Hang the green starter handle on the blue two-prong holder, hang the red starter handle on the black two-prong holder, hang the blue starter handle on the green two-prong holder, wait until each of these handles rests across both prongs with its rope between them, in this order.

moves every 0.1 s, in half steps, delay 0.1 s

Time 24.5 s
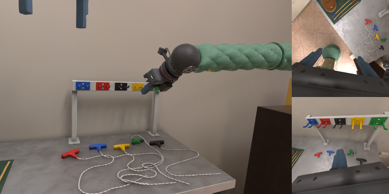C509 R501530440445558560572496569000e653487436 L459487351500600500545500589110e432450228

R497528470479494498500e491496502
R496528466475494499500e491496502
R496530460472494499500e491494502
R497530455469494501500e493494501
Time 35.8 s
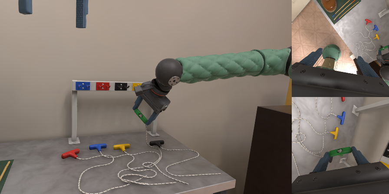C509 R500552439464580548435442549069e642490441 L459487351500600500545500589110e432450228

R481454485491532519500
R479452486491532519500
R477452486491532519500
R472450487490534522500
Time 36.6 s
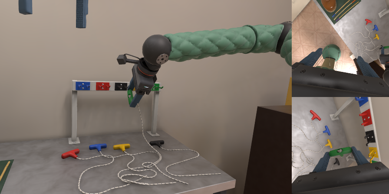C509 R490534434465577554483438577069e629471438 L459487351500600500545500589110e432450228

R464450490493532522500e447460492
R462454491492532521500
R462454491492532524500
R461454492492532524500
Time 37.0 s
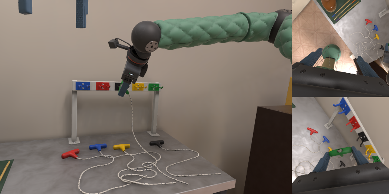C509 R483526433467575557508442581069e621462436 L459487351500600500545500589110e432450228

R459456494492530524500
R455458495492530524500
R455462495493530525500
R452462498493532525500
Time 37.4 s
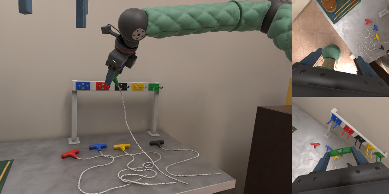C509 R473516432468573561539452579069e612454433 L459487351500600500545500589110e432450228

R450464499493532525500
R452472498493530525500e437484493
R456478499493528525500e439492496
R459488502493528525500e441496497
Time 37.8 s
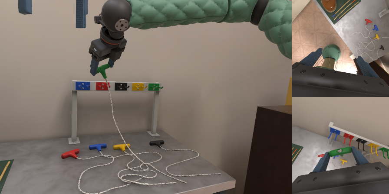C509 R464511432469571564561463570069e601449430 L459487351500600500545500589110e432449229

R460498501493528525500
R464516502492528526500
R469532504492528526500
R473546509492528526500
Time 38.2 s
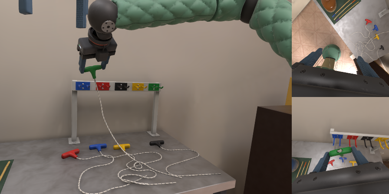C509 R455511433470569566579479558069e592447430 L459487351500600500545500589110e432449229

R477552507493526525500
R484544503496520520500
R490528501498514513500
hold
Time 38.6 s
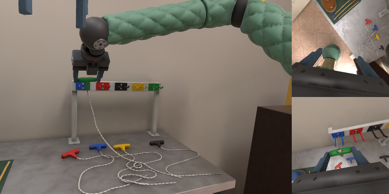C509 R450523435471567568591498541069e584451431 L459487351500600500545500589110e432449229

R500500497499502501500
R502496496499500501500
hold
hold
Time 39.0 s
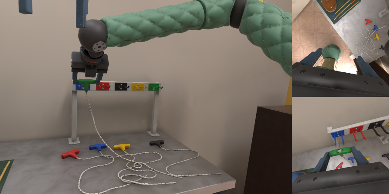C509 R449524435471567568592500540069e583452431 L459487351500600500545500589110e432449228

hold
R494496517
R486496535
R479498549500502500500
R476498554501502501500e474522507
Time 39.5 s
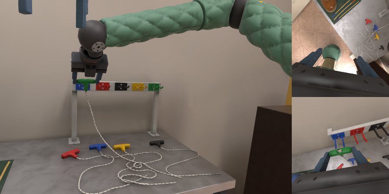C509 R448524439471567568592500540069e582452432 L459487351500600500545500589110e432449229

R476500551
R479504546
R489510526501500501500
R498512507501500501512
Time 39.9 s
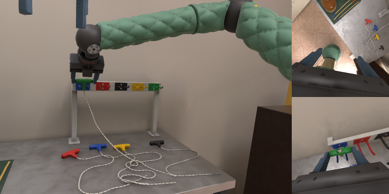C509 R443525450471567568592500539069e580455433 L459487351500600500545500589110e433449229

R501508499
hold
R500498497
hold
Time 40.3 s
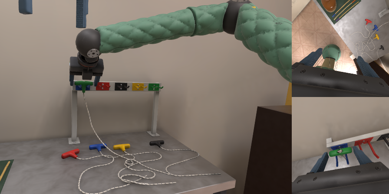C509 R442527451471567569592500539081e579456433 L459487351500600500545500589110e433449228

hold
hold
hold
hold
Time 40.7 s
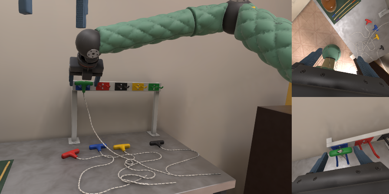C509 R442527451471567569592500539081e579456433 L459487351500600500545500589110e433449228

hold
hold
hold
hold
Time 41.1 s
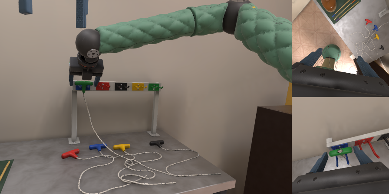C509 R442527451471567569592500539081e579456433 L459487351500600500545500589110e433449228

hold
R511496476499500499500
R521494451496500498500
R534492424496500498500
R537498410494500497503
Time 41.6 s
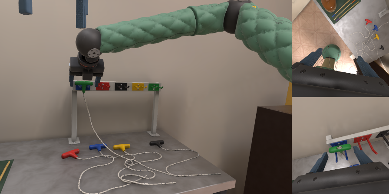C509 R444527447471568568592500539081e580456433 L459487351500600500545500589110e433449228

R525524418488492492500
R507552437481484485500e480524510
R494572457478478482500e471536516
R485580468477476480500e464540517
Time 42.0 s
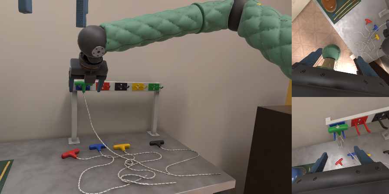C509 R449530433471572563591500542084e581455433 L460486350500600500545500589110e433449229

R481578476477476483500
R483578475477476483504
R486576475477476483500
R486574478478476482500
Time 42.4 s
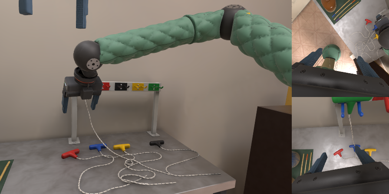C509 R445549426473586543581496559088e576462436 L459487351500600500545500589110e432449229

R484576482478476482500e455550513
R484576488478476482500e455556513
R486574496478476485500
R487566504479476486503
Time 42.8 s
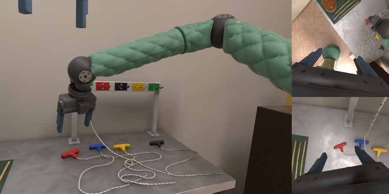C509 R442565423479595525569496572088e570470438 L459487351500600500545500589110e433449229

R494548508484482488500
R497530508489488491500e467522500
R498512504e472508496
R499502499499498499500e480504496
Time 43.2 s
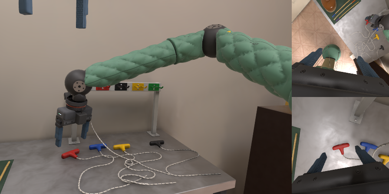C509 R440577425486598511559500581091e565477440 L459487351500600500545500589110e433449228

hold
R501496499
hold
hold
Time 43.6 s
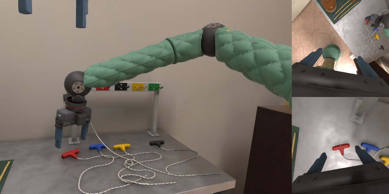C509 R440578425486599510558500581091e564476439 L459487351500600500545500589110e433449228

hold
R499512499500500500497
R496528501501500501495
R496540504
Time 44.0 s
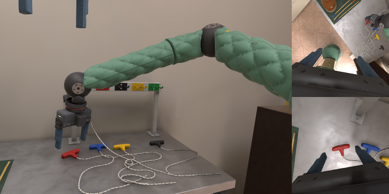C509 R440579425486599510558500581091e564477439 L459487351500600500545500589110e433449228

R496542504500500500494
R497538503
R497526500
R499512499501498501500
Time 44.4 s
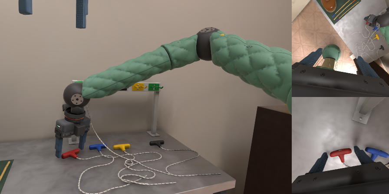C509 R438588426486599510558500581084e561480439 L459487351500600500545500589110e433449229

hold
hold
R503496497500500500460
R501496499500500500460
R501498499500500500460
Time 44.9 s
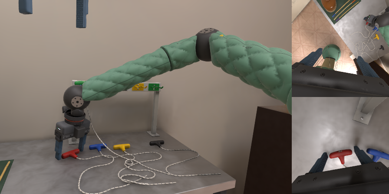C509 R438590426485598510558500582084e560481439 L459487351500600500545500589110e433449228

R500496497500500500460
R500496497501500499490
R500496497501500499490
R500496497500500500490
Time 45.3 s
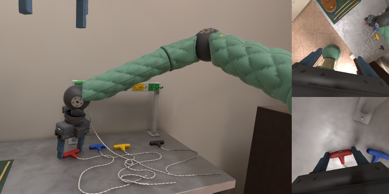C509 R438590427486598510558500582069e560481439 L459487351500600500545500589110e433449228

hold
hold
R503496497
hold
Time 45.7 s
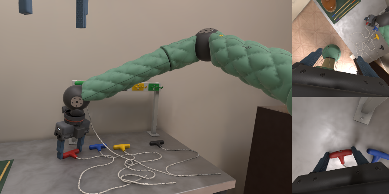C509 R438590426486599510558500582069e560481439 L459487351500600500545500589110e433449228

hold
hold
R506474489507504505500
R514448479512506511500
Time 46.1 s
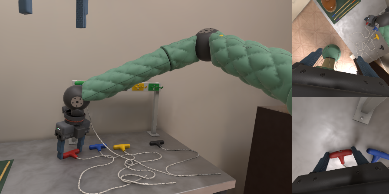C509 R438590426486598510558500582069e560481439 L459487351500600500545500589110e433449228

R521416470519508515500e526460493
R527400465522510518500e532454490
R530390462525512518500e535446488
R536390465526512520500
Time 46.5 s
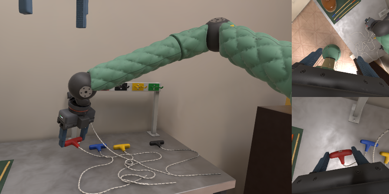C509 R443573421476594525563496578069e567472438 L460487351500600500545500589110e433449228

R539390475526512520500
R546390485526512520500
R552392498527512521500e558468493
R559394509527512521500e565480498
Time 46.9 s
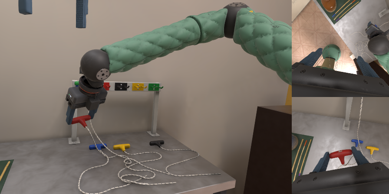C509 R451551416465583543570492571069e579460435 L459487351500600500545500589110e432449229

R563396519527514521500e571486501
R567396526527514521500
R568402530526512520500
R569404535526512520500
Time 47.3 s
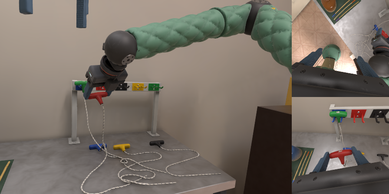C509 R464530421458567561578491563069e596456435 L460487351500600500545500589110e432449229

R569404535526512520500
R570406536527514521500
R567418542529514523500e568534509
R557442551529514523500e552546515
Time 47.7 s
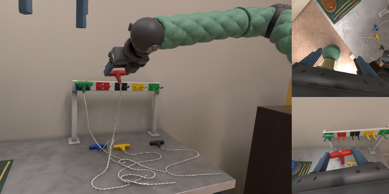C509 R479511429455548576584493554069e615458435 L459487351500600500545500589110e432450229

R541484563530514524500
R523524571531514523500
R506558570529512520500
R497570565523510517500
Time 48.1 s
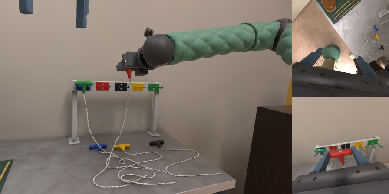C509 R486510442457524587589497545069e625469439 L460487351500600500545500589110e432450229

R498558548516508512500
R500538533511506509500
R501516513505502506500
R501504501
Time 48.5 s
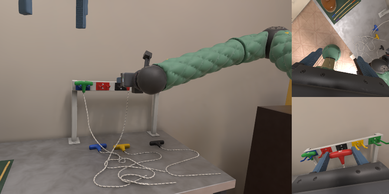C509 R485521452460511591592500540069e620475442 L459487351500600500545500589110e432449228

hold
hold
hold
hold
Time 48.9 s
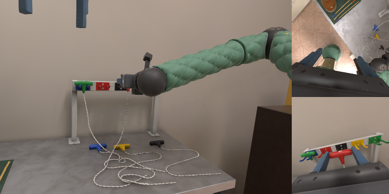C509 R485522452460510591592500540069e620476442 L460487351500600500545500589110e432449228

hold
hold
hold
R500496497
R497496503
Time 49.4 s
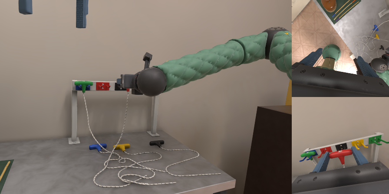C509 R485522452460510591592500540069e620476442 L459487351500600500545500589110e432449228

R492496518
R484496536
R479498549
R478498553501502499500
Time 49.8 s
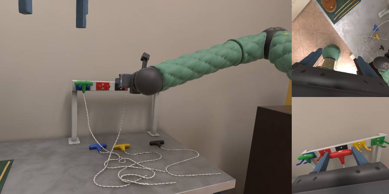C509 R483522457460510591592500540069e620476442 L459487351500600500545500589110e432450228

R478502550
R481506539
R490512522
R500514506500500500512
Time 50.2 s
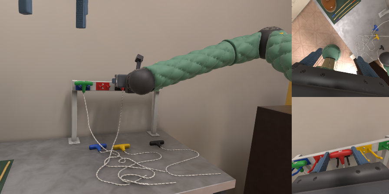C509 R478523468461510592592500539069e616475443 L459487351500600500545500589110e432449228

R501508499
hold
hold
hold
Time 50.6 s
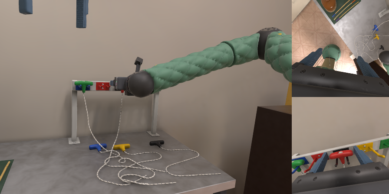C509 R478526468461510592592500539081e616476443 L459487351500600500545500589110e432449228

hold
hold
hold
hold
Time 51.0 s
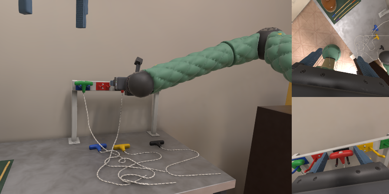C509 R478526468461510592592500539081e616476443 L459487351500600500545500589110e432449228

hold
hold
hold
hold
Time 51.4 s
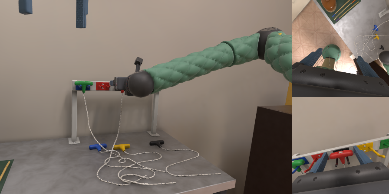C509 R478526468461510592592500539081e616476443 L459487351500600500545500589110e432449228

hold
R513496472496500498500
R525496445490500495497
R532498417483500494500
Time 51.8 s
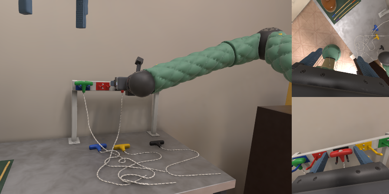C509 R479526467461511591592500539081e616476443 L459487351500600500545500589110e432449228

R532506404476500492500
R508522417469500487486
R482540438465500486474
R462552458463500483500
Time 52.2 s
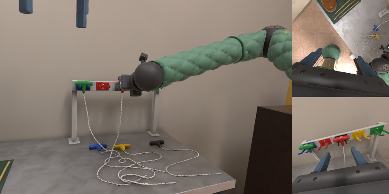C509 R483529448462531587592500540056e618474442 L460486351500600500545500589110e432450228

R455554465463500483487
R454552467461498484500
R456552467461498484487
R458552468461498484500
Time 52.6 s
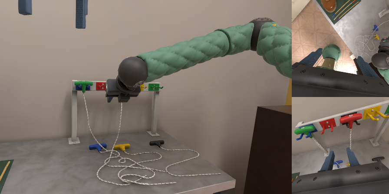C509 R474541442467557575592500540029e606469441 L459487351500600500545500589110e432450229

R455554471463498483491
R453560478464498484500
R448568485462500485497
R448578499462500485500
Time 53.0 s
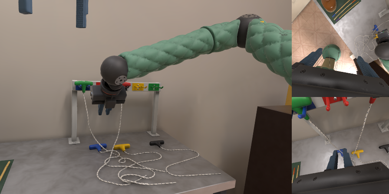C509 R464553437475578557591500541014e593467440 L459487351500600500545500589110e432449228

R444584510464498484500
R448590520468498486500e420548507
R455586522474498489500e427550506
R471576521483498494500e434522495
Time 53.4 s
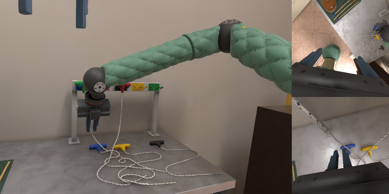C509 R454569439484591538591499541014e579472441 L459487351500600500545500589110e432449229

R485562519493500498525e447506492
R505536517e475510499
R522518515501500501540e501518507
R532504514501500501525e515514508
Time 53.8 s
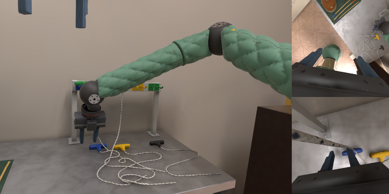C509 R450583443486594531591500541039e571475440 L459487351500600500545500589110e432449228

R533500513500500500526
R532496511500500500500
R526494508
R517496504
